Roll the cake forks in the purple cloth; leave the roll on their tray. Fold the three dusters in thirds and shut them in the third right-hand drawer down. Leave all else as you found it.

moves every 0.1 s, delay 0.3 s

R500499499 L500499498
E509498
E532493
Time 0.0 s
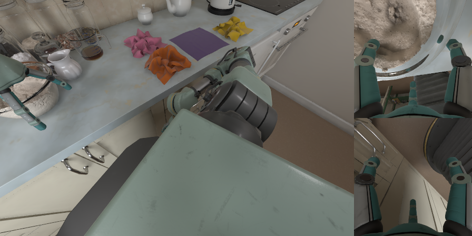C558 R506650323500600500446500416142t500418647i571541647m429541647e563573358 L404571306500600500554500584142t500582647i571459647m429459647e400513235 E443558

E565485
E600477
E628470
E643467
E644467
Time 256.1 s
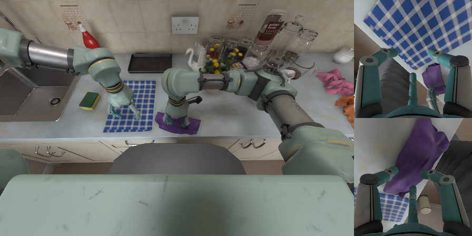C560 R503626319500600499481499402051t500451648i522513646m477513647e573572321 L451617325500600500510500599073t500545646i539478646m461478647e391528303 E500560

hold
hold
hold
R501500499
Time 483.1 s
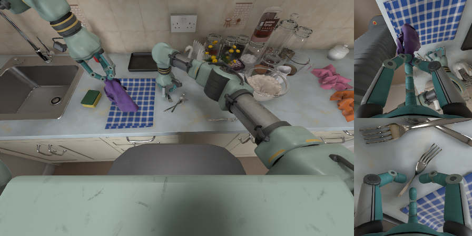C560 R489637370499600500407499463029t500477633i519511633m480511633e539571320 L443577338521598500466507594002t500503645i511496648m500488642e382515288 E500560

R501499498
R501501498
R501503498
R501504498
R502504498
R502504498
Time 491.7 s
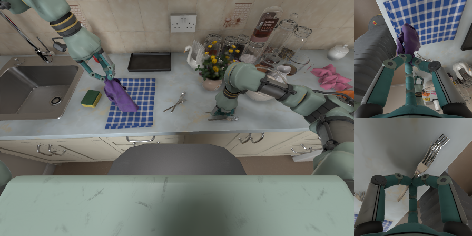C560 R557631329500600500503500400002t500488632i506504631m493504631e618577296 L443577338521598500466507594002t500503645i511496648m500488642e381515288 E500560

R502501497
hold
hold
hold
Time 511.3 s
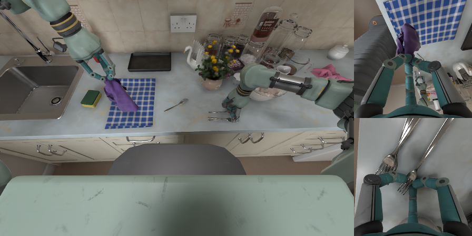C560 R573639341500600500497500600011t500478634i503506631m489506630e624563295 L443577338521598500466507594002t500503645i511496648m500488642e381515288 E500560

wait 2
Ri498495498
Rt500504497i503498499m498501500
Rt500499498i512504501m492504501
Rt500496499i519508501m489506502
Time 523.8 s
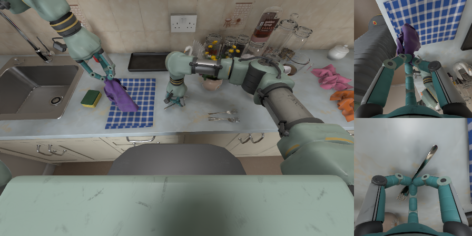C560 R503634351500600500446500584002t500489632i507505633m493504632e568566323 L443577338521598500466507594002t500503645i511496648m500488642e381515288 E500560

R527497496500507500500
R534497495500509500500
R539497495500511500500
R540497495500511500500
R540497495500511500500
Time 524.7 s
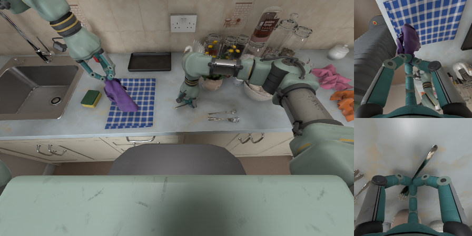C560 R523633349500600500464500593002t500489632i507505633m493504632e587563320 L443577338521598500466507594002t500503645i511496648m500488642e381515288 E500560

R540502500500509500500
R540502500500509500500e527504485
R540502501500509500500
R540501500500509500500
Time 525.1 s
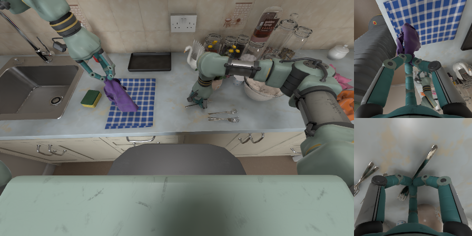C560 R537633349500600500475500597002t500489632i506505633m493504632e599562315 L443577338521598500466507594002t500503645i511496648m500488642e381515288 E500560

R540502500500508500500
R539503500500508500500
R536505500500507499500
R526509501500505500500
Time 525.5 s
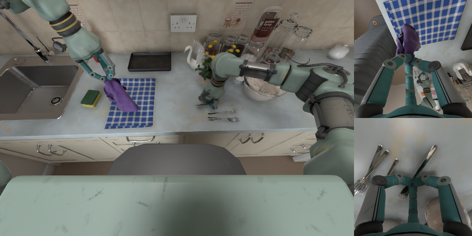C560 R551634349500600500486500599002t500489632i506505633m493504632e608563309 L443577338521598500466507594002t500503645i511496648m500488642e381515288 E500560

R515512500
R506510500500501500500
R501505499
hold
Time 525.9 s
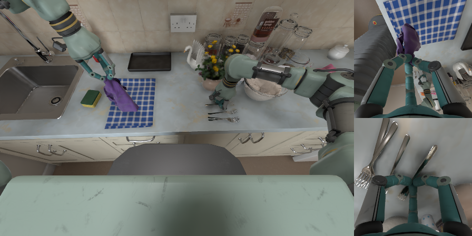C560 R561637350500600500493500600002t500489632i506505633m493504632e614564305 L443577338521598500466507594002t500503645i511496648m500488642e381515288 E500560

hold
hold
hold
hold
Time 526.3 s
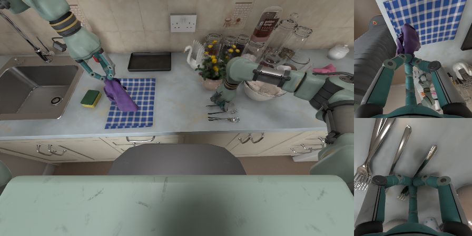C560 R561639350500600500493500600002t500489632i506505633m493504632e614565305 L443577338521598500466507594002t500503645i511496648m500488642e381515288 E500560

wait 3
R500499499t500503498m503498497
Rt500498499i503500498m497501498
Rt500492501i509504500m491505500
Rt500491502i511505501m489506501
Rt500493501
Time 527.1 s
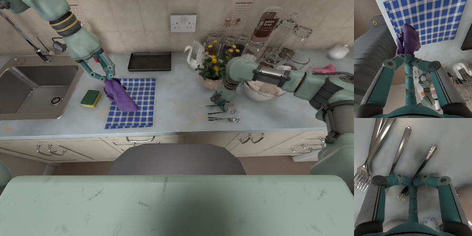C560 R561639350500600500493500600002t500489632i507505632m493504632e614565305 L443577338521598500466507594002t500503645i511496648m500488642e381515288 E500560

hold
Ri502501500
hold
hold
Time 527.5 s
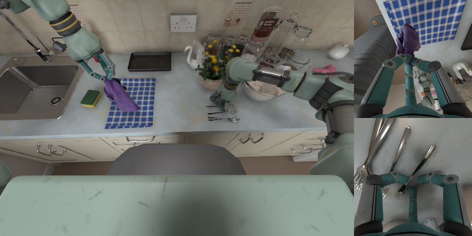C560 R561639350500600500493500600025t500479633i518510633m482510633e614565305 L443577338521598500466507594002t500503645i511496648m500488642e381515288 E500560

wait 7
R500491498
R499484498
R495476496500497500500
R490474494500493500500
R483477492500488500500
R478482491500484500500
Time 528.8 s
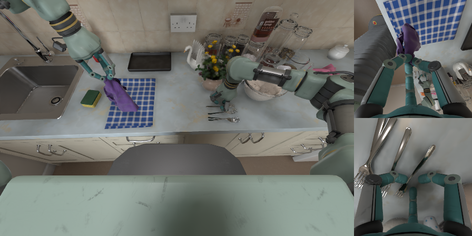C560 R561636350500600500493500600025t500479633i518510633m482510633e614562305 L443577338521598500466507594002t500503645i511496648m500488642e381515288 E500560

R474486490500482500500
R473487490500481500500
R473487490500481500500
R473487490500481500500
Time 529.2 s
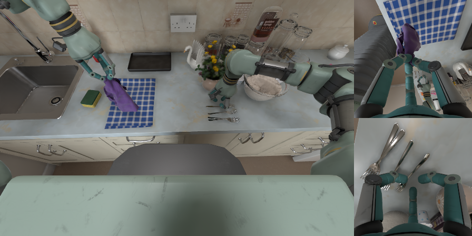C560 R555629347500600500478500598025t500479633i518510633m482510633e612559308 L443577338521598500466507594002t500503645i511496648m500488642e381515288 E500560

R473487490500481500500
R473487490500481500500
R473487490500481500500
R474487490500481500500
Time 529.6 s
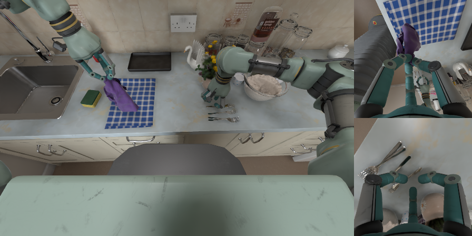C560 R546624344500600500457500590025t500479633i518510633m482510633e607557311 L443577338521598500466507594002t500503645i511496648m500488642e381515288 E500560

R474487489500481500500
R474487490500482500500e481500510
R478488491500485500500
R483491493500488500500
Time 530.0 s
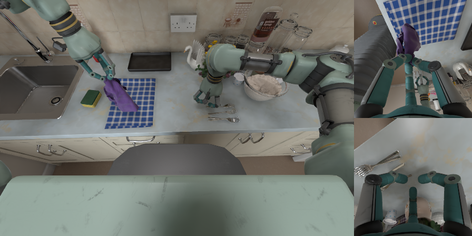C560 R535620341500600500435500576025t500479633i518510633m482510633e601555315 L443577338521598500466507594002t500503645i511496648m500488642e381515288 E500560

R491495496
hold
hold
hold
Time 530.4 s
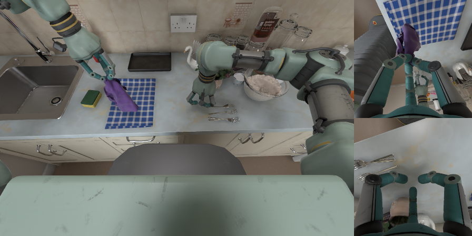C560 R529617338500600500424500565025t500479633i518510633m482510633e596555318 L443577338521598500466507594002t500503645i511496648m500488642e381515288 E500560

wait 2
Rt500498502i502501502m498501502
Rt500485511i513508511m487508511
Rt500467515i533519516m467519516
Rt500448511i546526511m454526511
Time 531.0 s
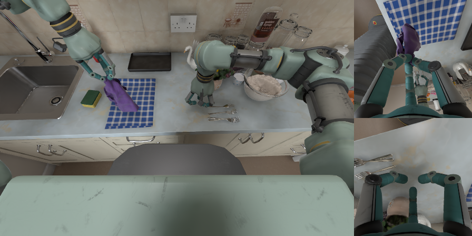C560 R528617338500600500424500565028t500478634i519511634m481511634e595555318 L443577338521598500466507594002t500503645i511496648m500488642e381515288 E500560

Rt500459504i540523503m460523503
Rt500472498
hold
hold
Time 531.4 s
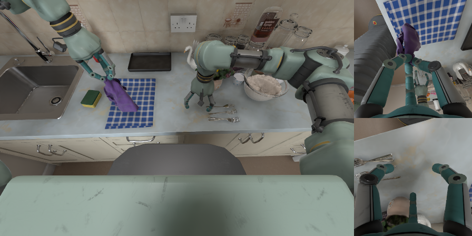C560 R528617338500600500424500565125t500430649i561535649m438536649e595555318 L443577338521598500466507594002t500503645i511496648m500488642e381515288 E500560

Ri501501499
R503498499500501501500t500511499i493496499m507496499 L507499502
R508498499500503502500t500513500i490494500m510494500 L517501509501502501500
R512497500499505502500t500511499i491495499m509495499 L528502516502503501500
R516497501499507502500t500507499i491495499m509495499 L534503520503504502500
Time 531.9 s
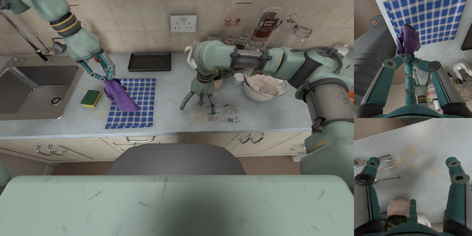C560 R528617338500600500424500565142t500421647i569540647m431540647e596555318 L443577338521598500466507594002t500503645i511496648m500488642e381515288 E500560

R516497501499507502500t500505500i490495500m509495500 L535503521503503502500
R516497501500507502500t500505500i489494500m510494500 L534503520503503502500
R515497500500507502500t500505500i489494500m510494500 L533502519503503501500
R515497500500507502500t500507500i490494500m510494500 L533503519503504501500
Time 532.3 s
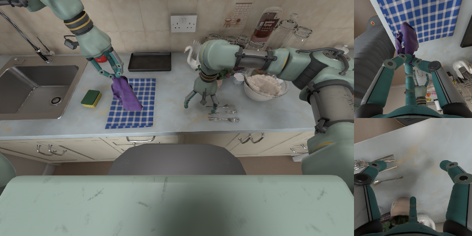C560 R533616339498600499429499570114t500434646i556532646m444532647e600555316 L453579345519598502470504595002t500503645i511496648m500488642e390514297 E500560

R515497500500507502500t500508500i490494500m510494500 L533503519503504501500
R515497500500507503500t500508500i490494500m510494500 L533503519503504502500
R515497500500507503500t500508500i490494500m510494500 L533503520503503501500
R515497500499507502500t500508500i490494500m510494500 L533503520503503501500
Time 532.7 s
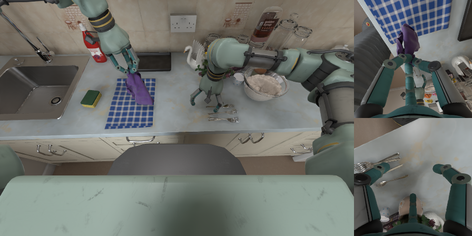C560 R537616339495600499434497575093t500441646i545526647m455526647e605554313 L463580351517598504473501596002t500503645i511496648m500488642e400514305 E500560

R515497501499507502500t500509500i490494500m511494500 L533503520503503501500
R514496501499507502500t500512500i490494500m511494500 L532503519503503502500
R514496501500507502500t500512500i490494500m511494500 L532503519503503502500
R514497500500507502500t500512500i496497500m505497500 L532503519503504501500
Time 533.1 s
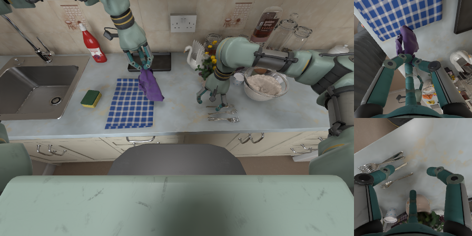C560 R542615340492600499441496580068t500451646i533519647m466519647e610554309 L474581359516599506477498597002t500503645i511496648m500488642e411514312 E500560

R513497500500508502500t500512500i495497500m505497500 L530505516503504501500
R512498500499509502500t500512500 L525510509502504500500
R510498501499509502500t500502499i494497498m506496498 L521515502501504501500
R509499501499509502500t500502500i499500500m501500500 L518518499501505500500
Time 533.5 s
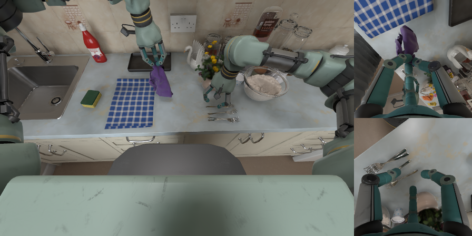C560 R547615341490599500448495585043t500466647i524513647m477514647e615554306 L485583366514599508481495598002t500503645i511496648m500488642e424516318 E500560

R508499501499509502500t500502499i497499499m502499499 L518517498501505500500
R509499501499510502500t500507499i494497498m505497498 L517518499501505500500
R508498501499509502500t500499500i501500500m499500500 L515517494501504500500
R506498501499508501500t500502500i498498499m502499499 L510518486499503500500
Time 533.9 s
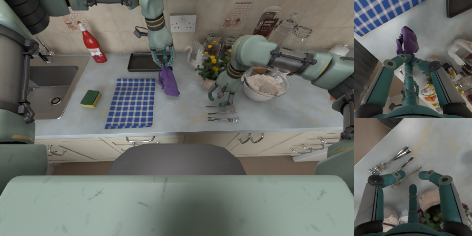C560 R551614341487599500459495591032t500473646i520512646m481511646e618554303 L494589368514599508487493599002t500503645i511496648m500488642e430519320 E500560

R504498501499508501500t500499501i504502501m496502501 L506519478498503500500
R503498501499507501500i503502501m497502501 L502518474497503500500
R502499501499507501500 L501519474497503500500
R502499501499507501500i502501501 L501518473497502500500
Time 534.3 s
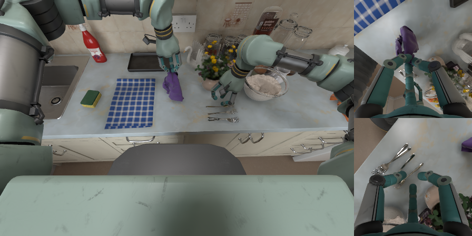C560 R553614342485599500468495594027t500476646i518510645m482510645e619554301 L498595366514599508491494599002t500503645i511496648m500488642e432523322 E500560

R502499500499507501500 L502519474497502500500
R503498500499507502500 L503518474497502500500e500510502
R502499500499506502500 L502520474496502500500e500511502
R501499501499506501500 L501520472496502500500e500511502
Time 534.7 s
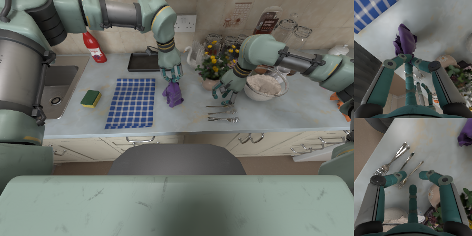C560 R554614343484599500476496597032t500475646i521512646m479512646e621554301 L500602357514599504494497600002t500503645i511496648m500488642e431526322 E500560

R500500501500505500500 L500521471496502500500
R499500501500504500500 L499521470497502500500
R499500501500503500500 L498522470497502500500
R499500500499503500500 L498522470497502500500
